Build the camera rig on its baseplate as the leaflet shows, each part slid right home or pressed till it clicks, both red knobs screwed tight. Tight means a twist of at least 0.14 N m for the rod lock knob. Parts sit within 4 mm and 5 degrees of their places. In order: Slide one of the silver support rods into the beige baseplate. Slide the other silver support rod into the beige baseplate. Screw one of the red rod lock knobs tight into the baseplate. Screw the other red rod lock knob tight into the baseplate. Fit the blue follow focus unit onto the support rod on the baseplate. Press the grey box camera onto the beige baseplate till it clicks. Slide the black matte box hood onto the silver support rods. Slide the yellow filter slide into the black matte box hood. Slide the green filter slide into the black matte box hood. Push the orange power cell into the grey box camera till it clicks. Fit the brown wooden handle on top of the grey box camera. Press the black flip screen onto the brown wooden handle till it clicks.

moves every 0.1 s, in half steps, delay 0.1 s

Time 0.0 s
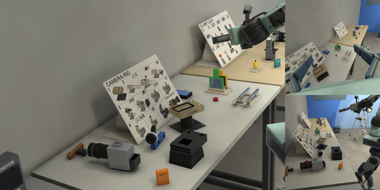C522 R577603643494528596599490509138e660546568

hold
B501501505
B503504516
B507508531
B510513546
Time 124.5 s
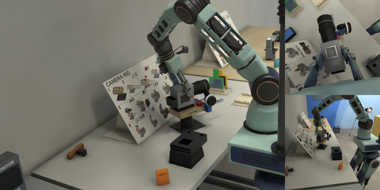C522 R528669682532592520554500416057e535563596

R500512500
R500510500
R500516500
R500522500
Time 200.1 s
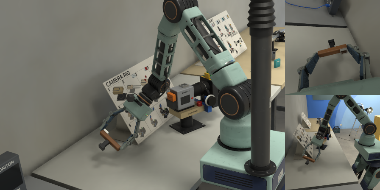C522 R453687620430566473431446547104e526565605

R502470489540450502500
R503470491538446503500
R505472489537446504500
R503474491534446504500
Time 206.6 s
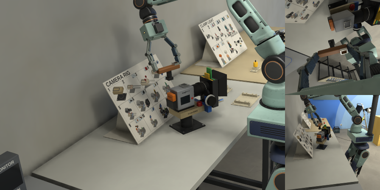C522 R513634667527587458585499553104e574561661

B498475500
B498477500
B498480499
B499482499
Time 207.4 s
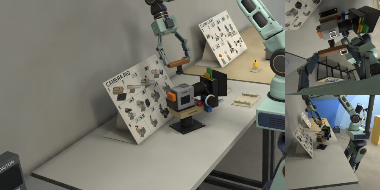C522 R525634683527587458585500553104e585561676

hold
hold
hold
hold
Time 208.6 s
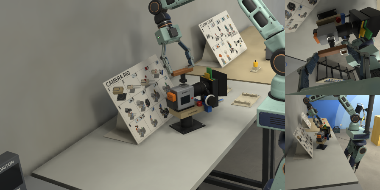C522 R528644684527586457585500553104e587561678

hold
R500508500
R502516499
R500518500
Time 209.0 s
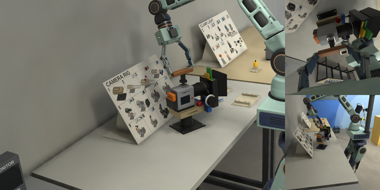C522 R528645683527587458585500553104e587561678

R501516502
R501512502
R500512500
R500512500
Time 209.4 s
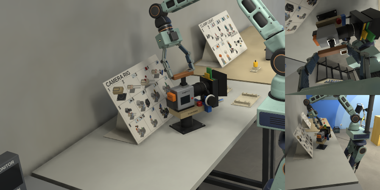C522 R528648684527587458585500553104e586562679

R500514500
R500518500
R500522500
R500522500
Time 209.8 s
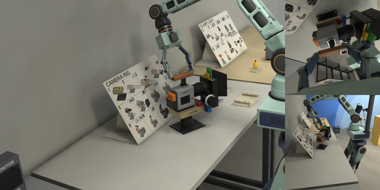C522 R528649684527587458585500553104e586562679

R500522500502500499500
hold
hold
R500514500
R500508500500500500500
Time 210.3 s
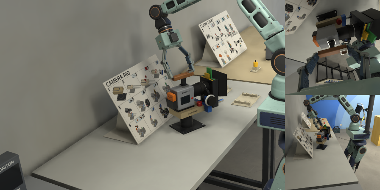C522 R528649684527587458585500553104e585563679

R500502500
R500498500
R500496500
hold
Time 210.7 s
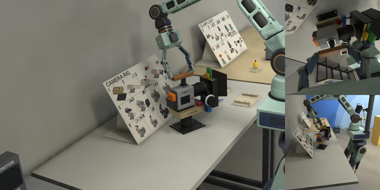C522 R528649684527587458585500553104e586562679

hold
R500500500
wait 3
R500500500500500500519
hold
hold
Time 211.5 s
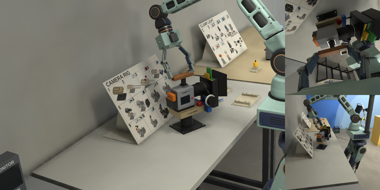C522 R528649684527587458585500553104e586562679

hold
hold
hold
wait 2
R493476512
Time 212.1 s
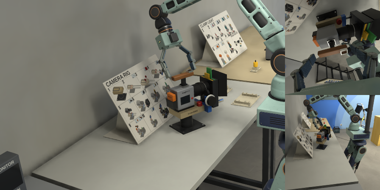C522 R528649684527587458585500553123e586562679

R488452525502504499500
R492454546507518493500
R502472564513534487500
R509494571518548481500
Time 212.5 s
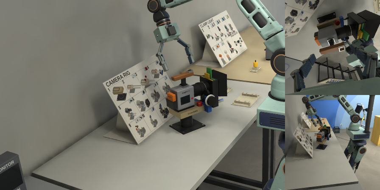C522 R526642689526587458588497548123e585563680

R517512568522556478500
R520520562522558478500
R520520559522558478500
R518520555523558480500
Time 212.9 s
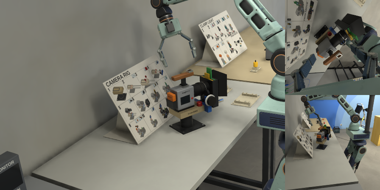C522 R529643704523589462597478508123e585565682

R517520554523560480500
R517520551521560481500
R515520550522560483500
R514520546520560484500
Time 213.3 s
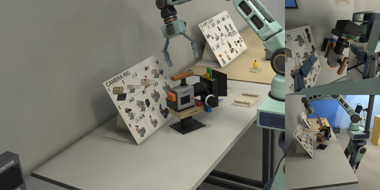C522 R533647716521592466586466461123e585566684

R514520546520560484507
R514520546519560485500
R513520544517560486500
R515520543517562486500
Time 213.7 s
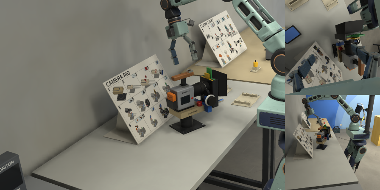C522 R536651726518594471554466423130e584567684

R515520543518562488500
R512520543518564488500
R512522543517564489500
R510524544517562489500
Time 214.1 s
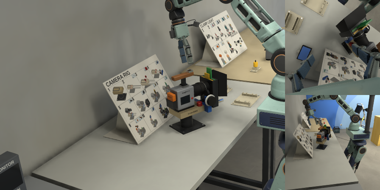C522 R539656735515596476508475404130e583568686

R512524543515562490500e486512500
R509524542516564492500e486514500
R505528540514564493500
R502530539514564493500
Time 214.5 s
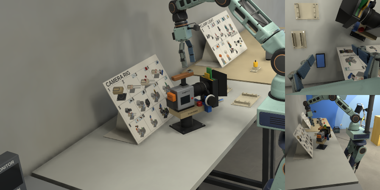C522 R541661745512598481460488409130e580571687

R500532539514564493500
R492532539514564496500
R489532541512564497500
R487532542512564497500
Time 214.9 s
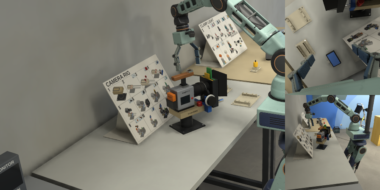C522 R541668754509599487421499439130e577577689

R483534543513566498500
R480538538512566499500
R478542536510564501500
R476548536510566501500
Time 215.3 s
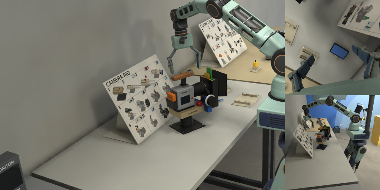C522 R537676762505599491401504484130e573584693

R476552533510564501500
R477562530511566502500
R481568525509562503500
R487566513507544503500
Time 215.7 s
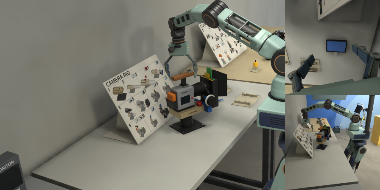C522 R532688769502600497406503534130e568594696

R494558506504526502500
R498534501501512502500
hold
hold
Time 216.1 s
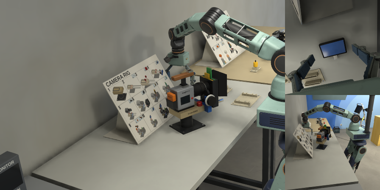C522 R530700771501600499416501555130e566601697

hold
R500500500
R500508500
R498520501
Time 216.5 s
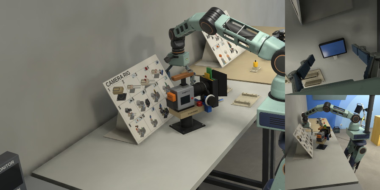C522 R530699771500600499416501555130e566601697

R498530501502498499500
R498536501
R497536499
R498532501
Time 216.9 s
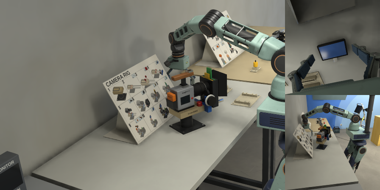C522 R530705771501600500416501554130e565604698

R500522500
R500510500
hold
hold
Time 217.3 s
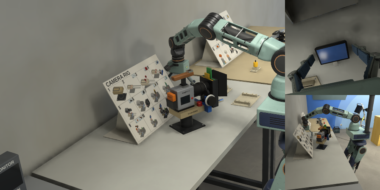C522 R530710772501600500416501554130e565607699

R500500500500500500462
hold
hold
hold
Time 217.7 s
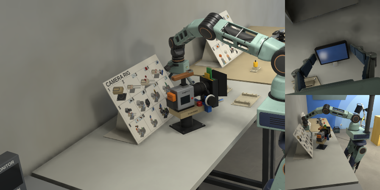C522 R530710772501600500416501554115e565607699

hold
hold
hold
hold
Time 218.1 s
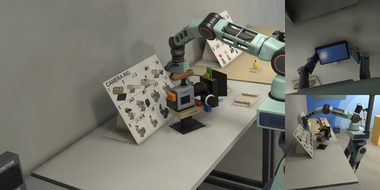C522 R530710772501600500416501554103e565606699

hold
hold
R502472499499500503500
R502444496496502505500e509464492
R501416483489506519500e525438498
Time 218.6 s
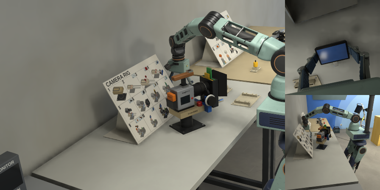C522 R530707771499600500416500554103e565605698

R502408463477510534500
R505408443467514544500
R506414431461516550500
R505424425458516552500
